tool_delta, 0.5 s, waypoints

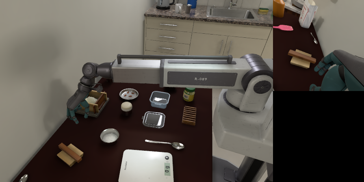R -258 635 669, 10 99 -6, -82 5 -58, 32, tips 14 24 121, 24 71 123, 6 71 123, -9 31 78, -18 32 70. Base. Camera 768, 0 58 81, 100 0 0

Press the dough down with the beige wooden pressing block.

R553591528497488461501t500500500i500499501m500501500r500500499l500500500
